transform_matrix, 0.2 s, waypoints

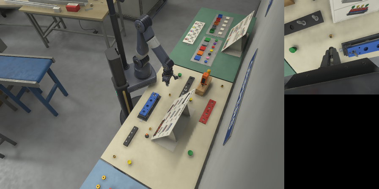R 185 -245 154, 1 0 -100, -79 -61 -1, 11. Base. Camera -300 -1101 1356, 17 57 -81, 92 -39 -9
matrix: 0.607 -0.795 0.013 0.185 -0.795 -0.607 0.003 -0.245 0.006 -0.012 -1.000 0.154; gripper: 0.011
base: 0.000 0.000 0.000

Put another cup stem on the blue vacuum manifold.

matrix: 0.607 -0.794 0.002 0.132 -0.794 -0.607 0.001 -0.254 0.001 -0.002 -1.000 0.158; gripper: 0.000
